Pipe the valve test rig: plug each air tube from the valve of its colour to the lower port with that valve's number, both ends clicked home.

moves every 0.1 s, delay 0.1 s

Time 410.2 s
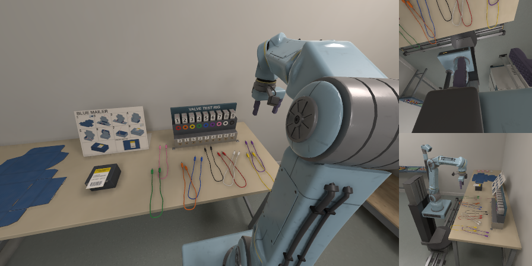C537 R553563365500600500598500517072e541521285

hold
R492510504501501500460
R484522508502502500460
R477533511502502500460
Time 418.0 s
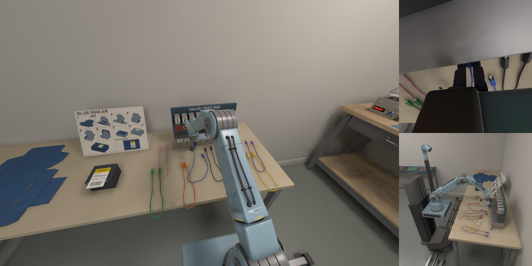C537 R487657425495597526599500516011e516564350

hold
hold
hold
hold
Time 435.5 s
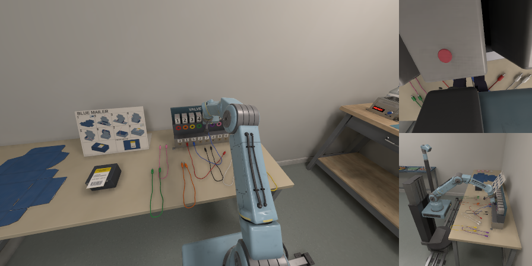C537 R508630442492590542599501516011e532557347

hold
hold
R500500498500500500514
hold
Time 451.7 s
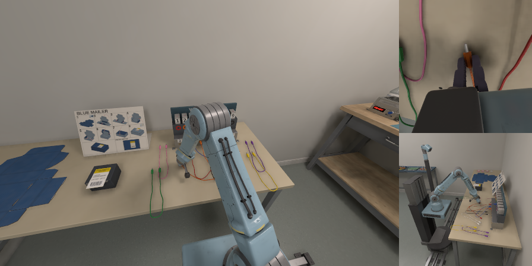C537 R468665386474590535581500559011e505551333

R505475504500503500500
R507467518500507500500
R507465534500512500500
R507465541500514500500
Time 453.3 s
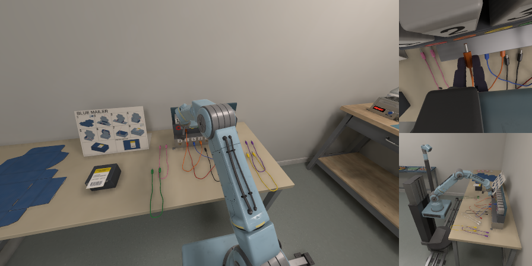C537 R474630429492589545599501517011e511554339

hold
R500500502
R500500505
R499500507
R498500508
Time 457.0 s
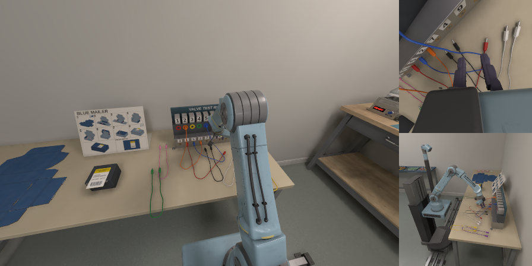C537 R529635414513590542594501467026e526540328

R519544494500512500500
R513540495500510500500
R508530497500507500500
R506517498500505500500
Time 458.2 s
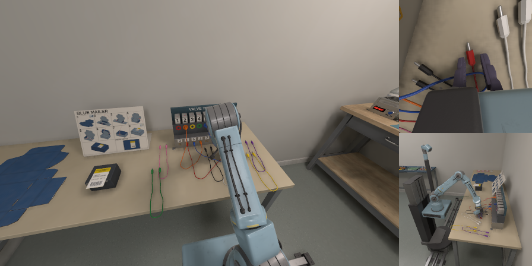C537 R539664412524590536582502443026e516555342

hold
hold
R500501500499500500475
hold
R500501500500500500500
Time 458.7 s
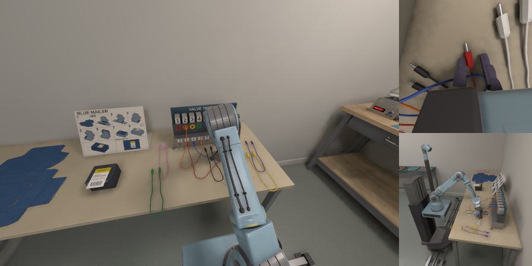C537 R539665411524590536582501443025e516557343

hold
hold
hold
hold
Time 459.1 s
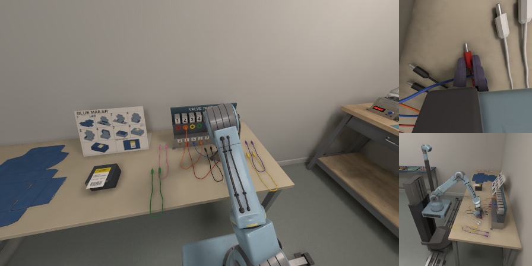C537 R539665411524590536582501443012e515557343

hold
R503495497
R509486491500499500500
R514479478500496500500
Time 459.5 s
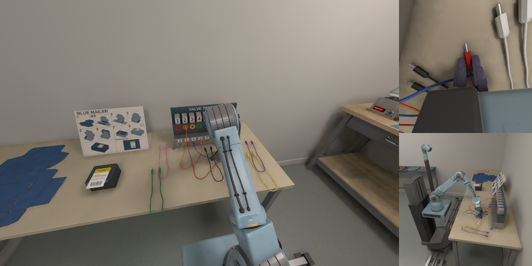C537 R540664411524590536582501443011e516556343

R513481463500493500500
R507481454500491500500
R497479454500489500500
R483476461500489500500
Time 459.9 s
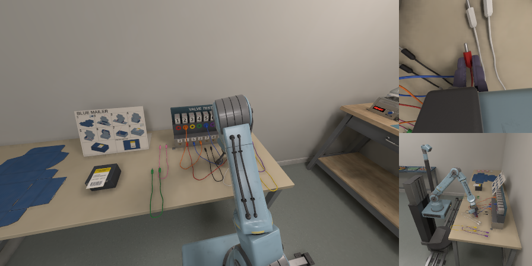C537 R544656397520590538587501451011e521544332

R467474474500489500500
R456473484500489499500
R453473490500490500500
R450475497500490500500
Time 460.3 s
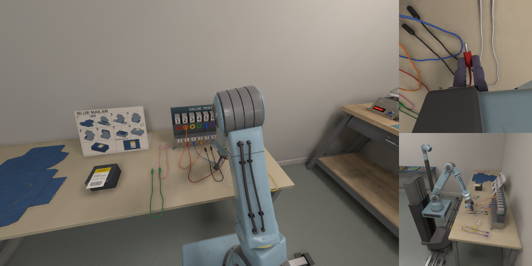C537 R532645384514590542594501466011e518534316

R451479508500490500500
R451484519500490500500e497501500
R453487527500490500500
R456489531501490500500
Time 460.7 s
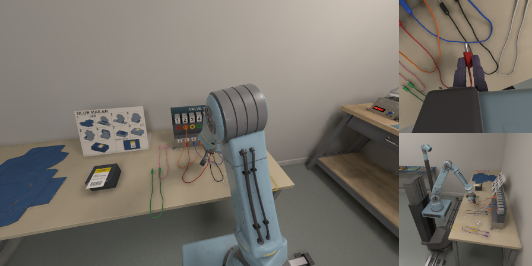C537 R511636387508590543598501481011e515531310

R455489533501490501500
R456490533500490501500
R457491532500491500500
R456492532501491500500
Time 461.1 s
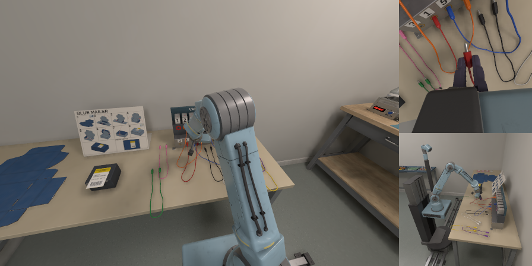C537 R492631400501590544600501495011e512536317

R456494532501490500500
R458497533500490501500
R458500533500490501500
R466503532501493500500
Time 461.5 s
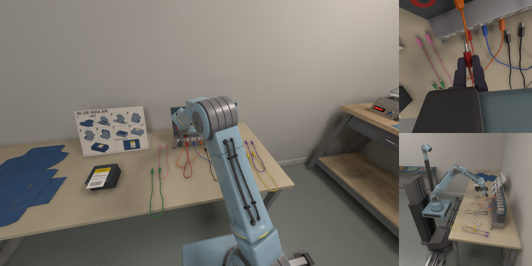C537 R473628414495590544600501510011e507545328

R479506529501496500500
R490506521
R498503510
hold
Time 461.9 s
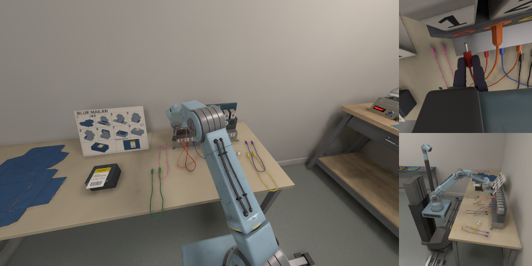C537 R463630426491589544599501517011e503556337

hold
hold
hold
R500500502
R499500505
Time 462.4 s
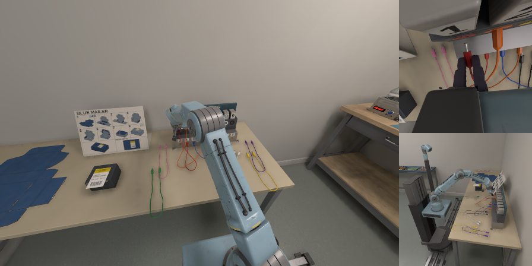C537 R463630427491589544599501517011e503556338

R499501507
R499501508
R498500510
R497499514
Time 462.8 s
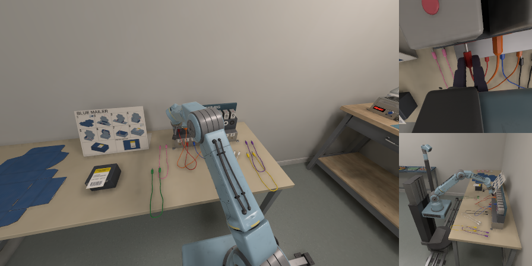C537 R462630430491589544599501517011e502559340

R497500519
R497500520
R497500520
hold
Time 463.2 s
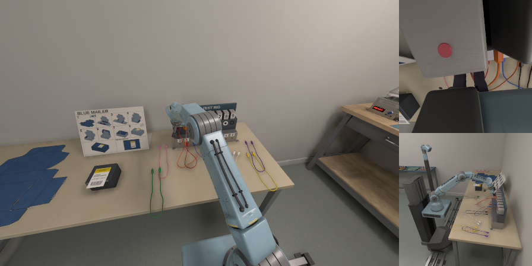C537 R461630434492591542599501516012e501564344

R497500516
hold
hold
R499500507
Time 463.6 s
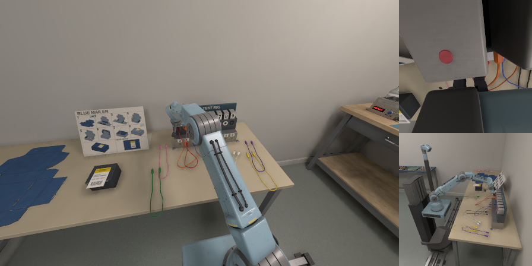C537 R461630434492591541599501516011e501564345

R500500499
R501500498
hold
R501499498
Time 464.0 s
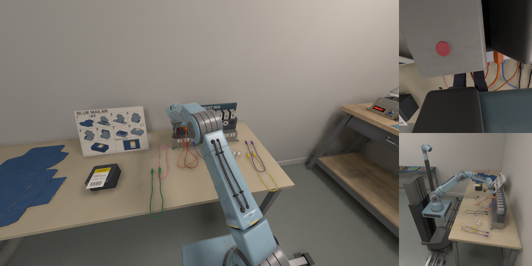C537 R462630433491589544598501517011e502561342

hold
R500499498500501500514
hold
R501499498
R501500499
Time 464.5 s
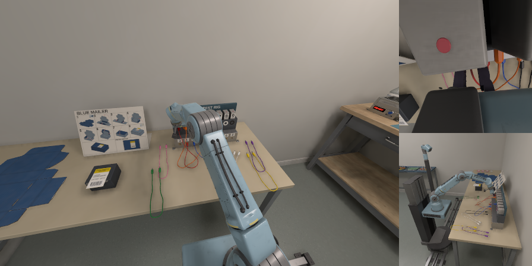C537 R461630433491589544599501517024e502561342

R501498499
R501489494
R505480488
R521482481499504500500
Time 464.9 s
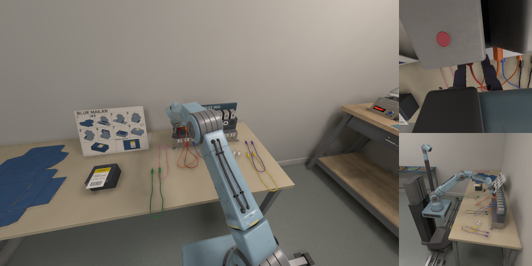C537 R462629431491589544599501516026e502560340

R538492478498508500500
R547498477497509500500
R547501479497509501500
R549504484497510501500
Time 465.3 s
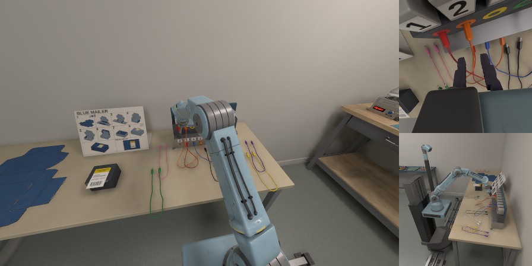C537 R476624422495590543600502507026e509548332

R552507488496510500500
R552509492496509500500
R551511495497509500500
R552511496497510500500
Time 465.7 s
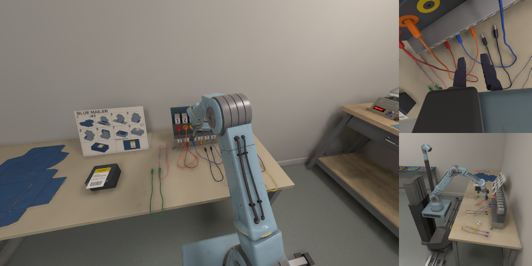C537 R497627417500592539600503493026e518542329

R552512497497510500500
R552511497497509501500
R551511497497509501500
R551514496497509500500
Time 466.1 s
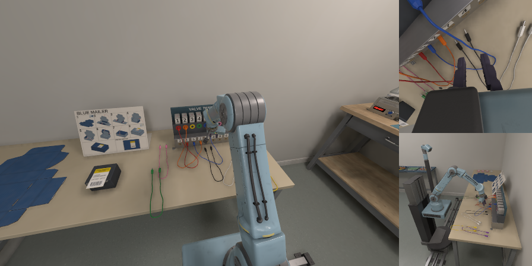C537 R520631415505594535598503478026e527541330

R550517496497509500500
R549522494497510500500
R546527493497510500500
R542531493497510500500
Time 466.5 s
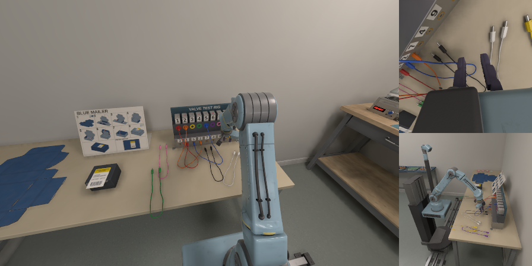C537 R541639413509595529594502465026e535543333

R539532493497509501500
R533529493497508501500
R526523494498506500500e515511511
R514513497499504499500
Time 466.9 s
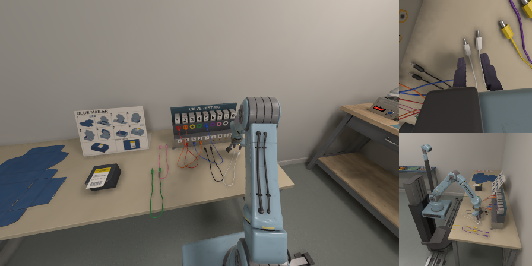C537 R558652410511597524588502452026e542549339

R504504499
R499500500500500500500
hold
R501501500500500500492
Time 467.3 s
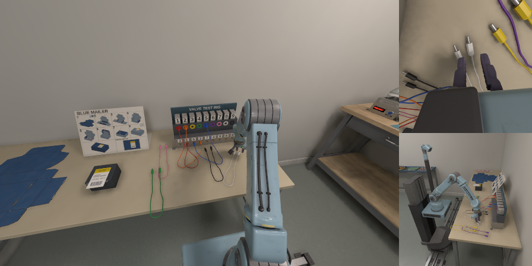C537 R562656409512597522586501449026e544550341

R502510501500501500500
R503520503
R502521503500501500500
R500517500
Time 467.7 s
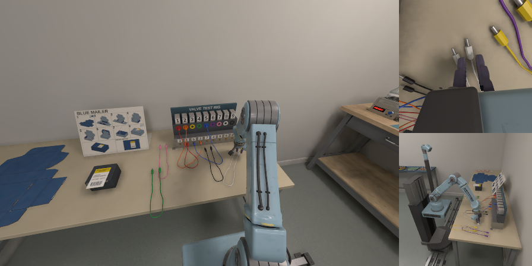C537 R563660410513597522586501449018e545553343

R500511499
R501507499
hold
hold
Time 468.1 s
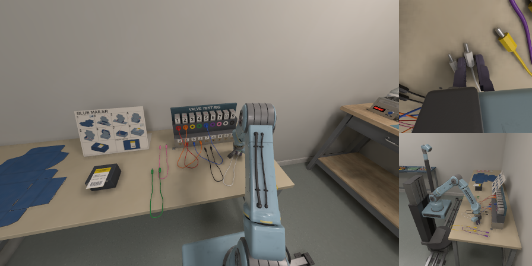C537 R563665410513597522585501448018e545556346

R501501500500500500482
hold
hold
hold
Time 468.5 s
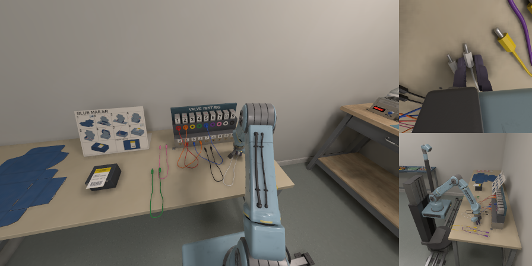C537 R563665410513597522585501448013e545556346

hold
hold
R499499501
R497490500500498500500
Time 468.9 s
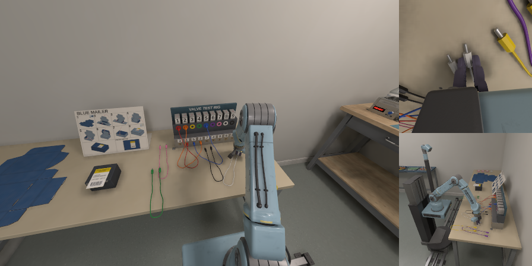C537 R563665410513597522585501448011e545556346

R496481501500496500500
R497483505500491500500
R497491511500485500500
R498495514500482500500
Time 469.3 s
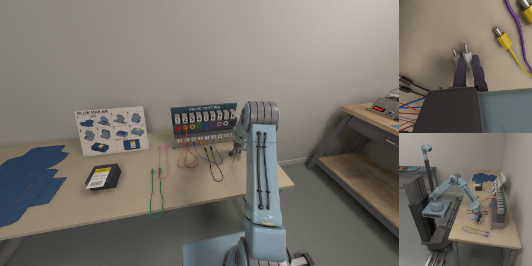C537 R562660411511597523589501454011e546553344

R498495516501481500500
R499496516501482500500
R498496516500482500500
R498496516500482500500
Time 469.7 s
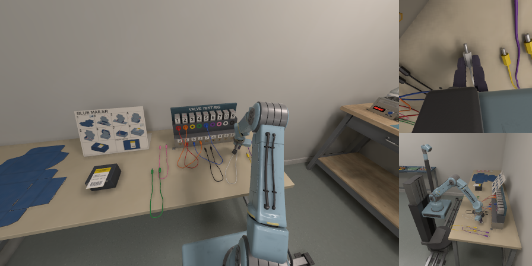C537 R561658417505596526598500480011e553555344

R498496516501482501500
R498497516501482501500
R498499517500484500500
R497502521500489500500
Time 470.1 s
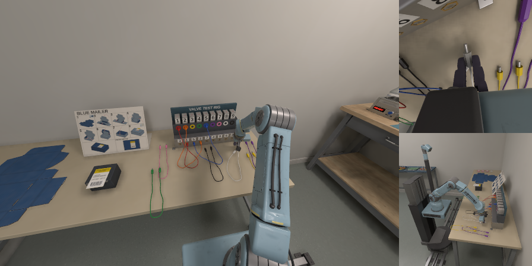C537 R560656424497596527600501507011e560559346

R496505523
R497505515
hold
hold
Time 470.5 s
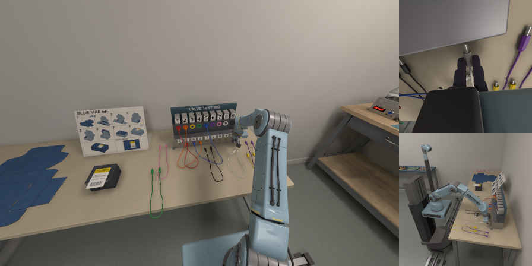C537 R559657432495596526598501517011e562566350

hold
hold
hold
hold
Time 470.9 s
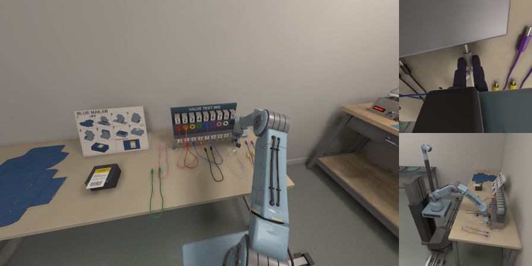C537 R559657433495596526599501517011e562566350

hold
hold
hold
hold
